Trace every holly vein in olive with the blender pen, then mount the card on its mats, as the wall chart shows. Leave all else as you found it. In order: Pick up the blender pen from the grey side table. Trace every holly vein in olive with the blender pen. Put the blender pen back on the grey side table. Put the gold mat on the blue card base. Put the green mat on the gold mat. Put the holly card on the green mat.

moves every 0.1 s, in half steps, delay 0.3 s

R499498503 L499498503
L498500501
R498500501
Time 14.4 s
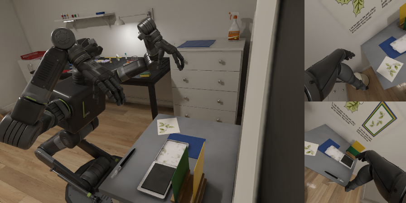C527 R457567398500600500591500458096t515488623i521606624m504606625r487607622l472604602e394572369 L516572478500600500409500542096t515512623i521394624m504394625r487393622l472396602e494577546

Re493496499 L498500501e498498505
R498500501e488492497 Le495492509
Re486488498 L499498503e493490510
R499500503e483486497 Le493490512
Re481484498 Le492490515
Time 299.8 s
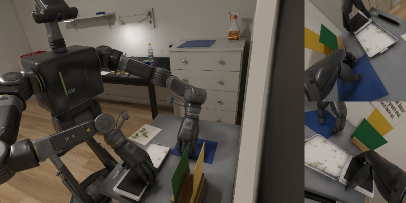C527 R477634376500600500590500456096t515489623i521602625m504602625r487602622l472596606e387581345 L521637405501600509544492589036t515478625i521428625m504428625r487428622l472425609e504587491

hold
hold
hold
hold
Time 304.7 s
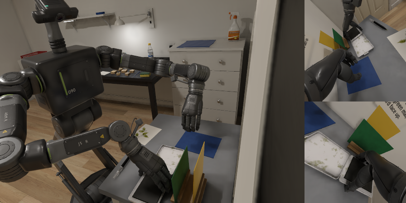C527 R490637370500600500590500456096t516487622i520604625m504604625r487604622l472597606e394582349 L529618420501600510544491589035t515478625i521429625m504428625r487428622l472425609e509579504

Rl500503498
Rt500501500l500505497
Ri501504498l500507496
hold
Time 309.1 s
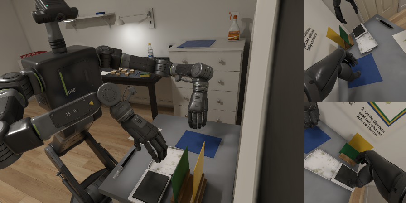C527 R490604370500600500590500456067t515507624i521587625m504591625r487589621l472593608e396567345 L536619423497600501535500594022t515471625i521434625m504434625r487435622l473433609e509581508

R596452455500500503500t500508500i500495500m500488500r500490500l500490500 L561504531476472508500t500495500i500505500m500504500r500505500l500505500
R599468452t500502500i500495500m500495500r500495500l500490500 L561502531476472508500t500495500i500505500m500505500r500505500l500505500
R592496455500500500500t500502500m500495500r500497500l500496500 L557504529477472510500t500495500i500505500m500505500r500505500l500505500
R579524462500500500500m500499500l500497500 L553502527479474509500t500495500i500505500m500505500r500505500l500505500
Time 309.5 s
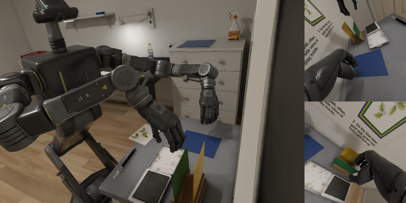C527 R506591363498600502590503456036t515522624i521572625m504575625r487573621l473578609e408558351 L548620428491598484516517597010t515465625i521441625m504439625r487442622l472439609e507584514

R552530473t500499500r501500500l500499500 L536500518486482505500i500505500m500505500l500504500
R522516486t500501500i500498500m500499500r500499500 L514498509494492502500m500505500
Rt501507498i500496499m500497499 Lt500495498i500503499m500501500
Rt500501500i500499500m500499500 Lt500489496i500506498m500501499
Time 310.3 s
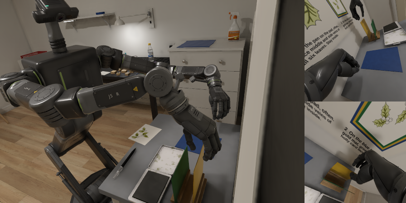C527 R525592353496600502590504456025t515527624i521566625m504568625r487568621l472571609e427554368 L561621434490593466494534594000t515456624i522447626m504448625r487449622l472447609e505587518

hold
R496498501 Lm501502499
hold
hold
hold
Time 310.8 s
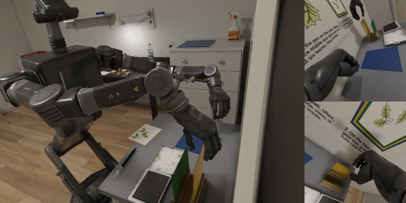C527 R526593353496600502590504456027t515526624i521567625m504568625r487568621l472571609e427555368 L561621434490593466495534594000t514454624i521447626m504449624r487449622l472447609e505587518

R496498498 L496496498
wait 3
R494508499499502498500
R493522500t500502500i500498500m500498500r500498500l500498500
R493532500t500504500m500499500
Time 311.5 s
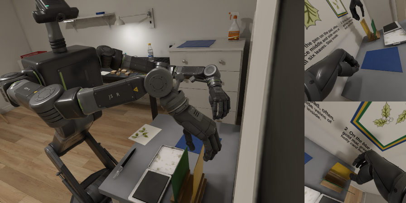C527 R526593353496600502590504457027t515526624i521567625m504568625r487568621l472571609e427555368 L561621434490593466494534594000t514454624i522447626m504448624r487449622l472447609e505587518

R494534499t500501500m500499500l500498500
R497528500499500498500t500501500i500499500m500499500r500497500l500496500
R497518500t500504499i500497499
R496508501t500501500i500498500m500498500r500499500
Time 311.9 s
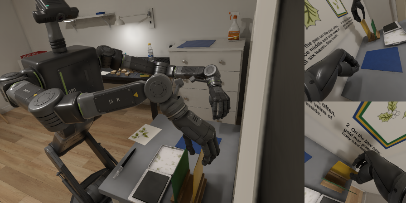C527 R525597353497600501590503456023t515528624i521566625m504566625r487566621l472569609e426557367 L561621434490593466495534594000t514454624i522447626m504448624r487449622l472447609e505587518

R496500501t500501500m500499500r500499500
Rt501507498i500497499m500498499
Rt500503500i500497500m500496500r500496500l500497500
Ri500497501r500496500l500494500
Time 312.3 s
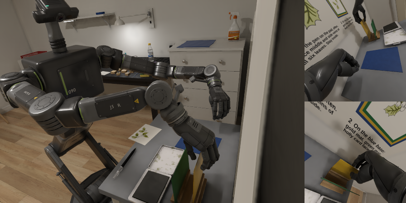C527 R525601353497600501590503456019t515530624i521563625m504565625r487564621l472565610e426560366 L561621434490593466495534594000t514454624i522447626m504448624r487449622l472447609e505587518

Rt499500502i500498501m500496501r500496500l500494500
Rt500502501i500495500m500496500r500496500l500494500
Rt500504500i500494500m500495500r500496500l500494500
Rt500505500i500494500m500495500r500495500l501494500
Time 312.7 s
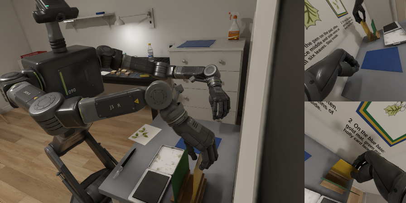C527 R525601353497600501590503456013t515533624i521560626m504561625r487560621l472561610e426560366 L561621434490593466495534594000t514454624i522447626m504448624r487449622l472447609e505587518

Rt500505500i500494500m500495500r500495500
Rt500505500m500495500r500495500
Rt500505500m500496500
Rt500506498i500495498m500499499r500494500l500496500
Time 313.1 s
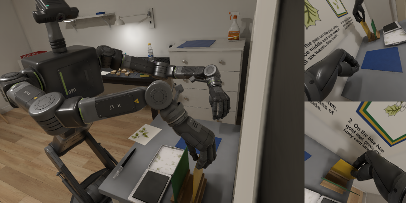C527 R525601353497600501590503456002t515537625i521554626m504555625r487555621l472554610e426560366 L561621434490593466495534594000t514454624i522447626m504448624r487449622l472447609e505587518

Rt501513495i499492497m500499498r501498499
Rt502519492i499490496m500497498r501497499
Ri499492496r501497499
Ri499490497m501496499r500497499l501498499
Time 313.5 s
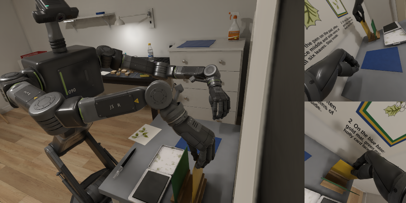C527 R525601353497600501590503456000t515538625i521551626m504552625r487551622l472551610e426560366 L561621434490593466495534594000t514454624i522447626m504448624r487449622l472447609e505587518

R497474502t501516494i499492497m501497499 L502512506t502489496i499509497
R499434508t501515495m500498499e508460507 L508540517m500502499
R501414532497502492500t501514495i500493498 L509548521t502490496i499508497
R504434568490504480500t501513495 L504528515
R505470596485504471500t501512496 L500506503t501491496
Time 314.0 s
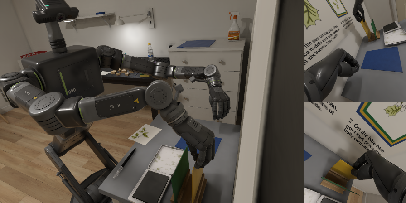C527 R525600353497600501590503456000t515539625i520551626m504551625r487551622l472550610e426559366 L561621434490593466495534594000t515454624i522447626m504448624r487449622l472447609e505587518

R506496611483504468500
R509512614483504468500m500499499 Lt501491497
R510522613484504469500t500512496
R510528613484504469500t500511496e524532532 Lm500501500
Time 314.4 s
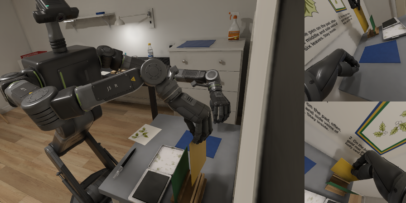C527 R527588362506600496589493455000t515540624i521552626m504551625r487549622l473548609e424555364 L563628437490593466495534594000t515455624i522447626m504448624r487449622l472447609e505589517

R509532611481504469500e534530545
R509536611481504469500i499493497
R509544604485504471500 Lm500502499
R509550598487502472500
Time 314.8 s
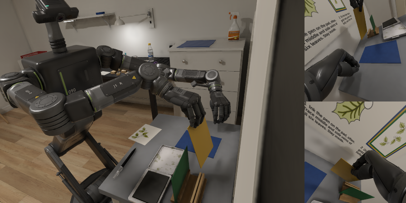C527 R530592387529594482582466455000t515539625i521552626m504551624r487549622l473548609e426561367 L563628437490593466495534594000t514455624i522447626m504448625r487449622l472447609e505589517

R509558594485502474500e528572579
R506546574486502478500e519562568
R500524540493502488500
hold
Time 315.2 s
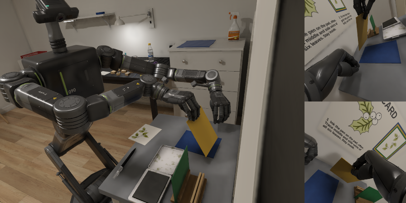C527 R533600408547583471572445458000t515539624i521552626m504551624r487549621l473548609e433570379 L563628437490593466495534594000t514455624i522447626m504448625r487449622l472447609e505589517

hold
hold
hold
hold
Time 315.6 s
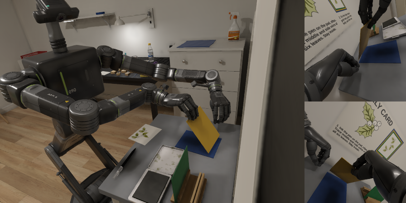C527 R535606418555576466565435461000t515540624i521552626m504551624r487549621l473548609e435578387 L563628437490593466495534594000t514455624i522447626m504448625r487449622l472447609e505589517

hold
R497504500496496498500
R496512501492492496500e492518499
R494516499489492496500e489528498
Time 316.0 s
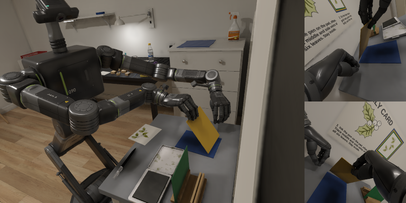C527 R535606418555577466566436461000t515540624i521552626m504551624r487549621l473548609e435578387 L563628437490593466495534594000t514455624i522447626m504448625r487449622l472447609e505589517

R496514498489492496500e489526498
R496516498489492496500e490524497
R497514500491490494500e490522497
R496510501
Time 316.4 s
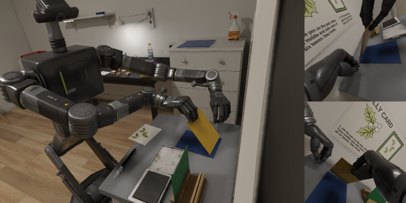C527 R534609418558573464566432467000t515540624i521552626m504551624r487549621l473548609e434580387 L563628436490593466495534594000t514455624i522447626m504448625r487449622l472447609e505589517

hold
R497498500500500500500
hold
hold
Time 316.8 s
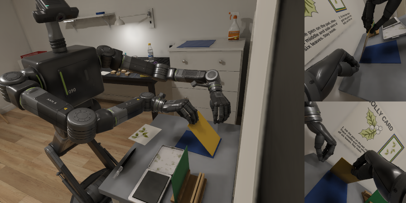C527 R534611418561570464566429474000t515540624i521552626m504551624r487549621l473548609e432585386 L563628436490593466495534594000t514455624i522447626m504448625r487449622l472447609e505589517

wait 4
R499496498
hold
hold
hold
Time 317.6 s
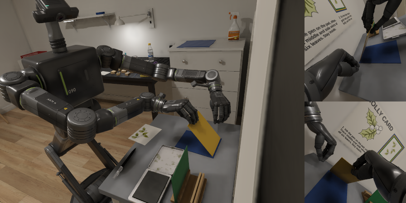C527 R535611418561570464566429474000t515540624i521552626m504551624r487549621l473548609e432585386 L563628437490593466495534594000t514455624i522447626m504448625r487449622l472447609e505589517

R490492503497500500500
R485488506497498500500e496510498
R488490504497498500500e493518500
R492498503e494520505
R489506506
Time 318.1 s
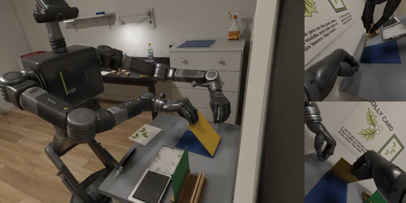C527 R534611418561570463566429475000t515540624i521552626m504551624r487549621l473548609e432584386 L563628437490593466495534594000t514455624i522447626m504448625r487449622l472447609e505589517

R480518510
R472528513t499510496m501499500
R469536519e484538509 L494496495
R467544520e479550516 L481494465e501500492
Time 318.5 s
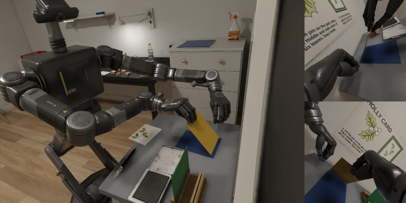C527 R533611419562570463566429476000t515540624i521552626m504551624r487549621l473548609e431588386 L563628437490593466495534594000t514455624i522447626m504448625r487449622l472447609e505589517

R470548517e478548517 L464494429e500502477
R472550513e476546518 L455492408
R476554511e476546521 L452494403
R482552509e480540520 L453494405
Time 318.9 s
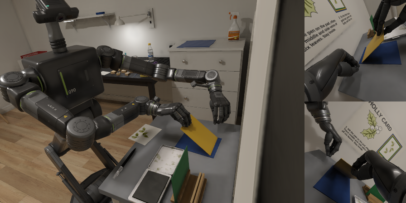C527 R527618423562569463566429476000t515539624i521552626m505551625r487549621l473548609e427595387 L562628434490593466494534594000t514455624i522447626m504448625r487449622l472447609e505590517

R486544508 L456492413
R491534504 L470494445
R494526502i500493498m500499500
R497514502
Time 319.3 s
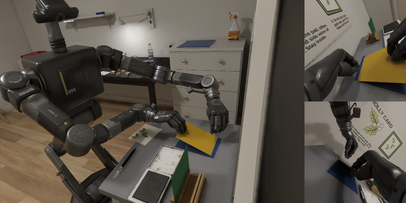C527 R523627425562569463566429476000t515538624i521552626m505551625r487548621l473548609e423604390 L554627418490594466495534594000t514455624i522447626m504448625r487449622l472447609e505590508

hold
hold
hold
hold
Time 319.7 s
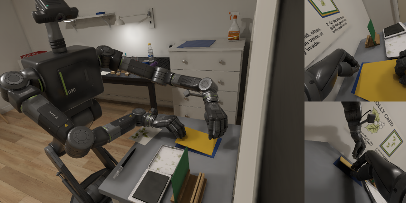C527 R522634426562569463565428476003t515535625i521553626m505553625r487548621l473548609e421606392 L550627408490593466495534594000t514455624i522447626m504448625r487449622l472447609e504591505

hold
hold
R500484497
R504466495
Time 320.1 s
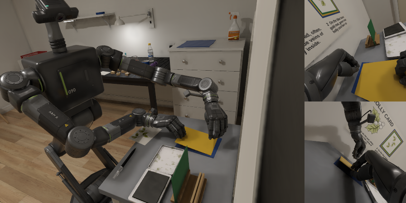C527 R522634426562569463565428476003t516535625i521553626m505553625r487548621l473548609e421606392 L550627408490593466495534594000t514455624i522447626m504448625r487449622l472447609e504591505

R511448492
R516438488e518468487
R524430485e522462486
R531426479e523460487
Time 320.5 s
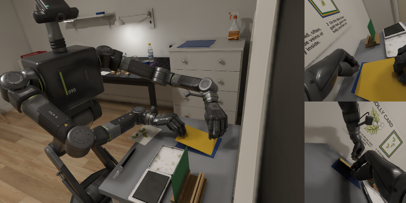C527 R522630425562569463565428476001t516536625i521552626m505552625r487548621l473548609e422606391 L550627408490593466495534594000t514455624i522447626m504448625r487449622l472447609e504591505

R536430475e523462490
R539434473e522460493
R522448483e518466494 L497496500
R505462496t501510497m500498499r501498499e512472493
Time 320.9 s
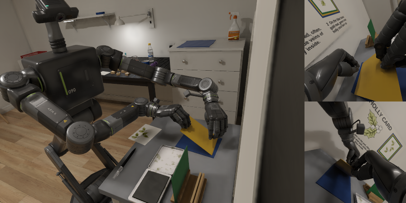C527 R528617422562569463566429476000t515539624i521552626m505552625r487549621l473548609e425599389 L550627408490593466495534594000t514455624i522447626m504448625r487449622l472447609e504591505

R494478502
hold
hold
hold
